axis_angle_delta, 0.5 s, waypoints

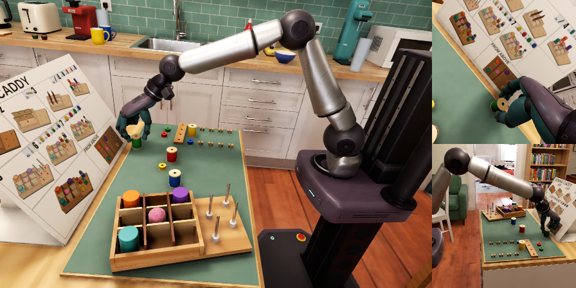R 691 -75 898, 0 0 -100, 98 20 0, 31, tips 16 23 125, 24 68 126, 6 71 125, -10 40 66, -21 39 60. Base. Camera 551 626 1310, -13 -84 -52, -99 10 10

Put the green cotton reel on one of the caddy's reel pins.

position: 0.0 0.0 0.0; rotation: -0.51 -0.62 0.60 0.2; gripper: 1.0; thumb: 0.0 0.3 -0.1; index: -0.1 -0.5 -0.1; middle: 0.0 -1.0 0.0; ring: 0.0 0.0 0.0; little: -0.1 0.0 -0.1
base: 0.0 0.0 0.0
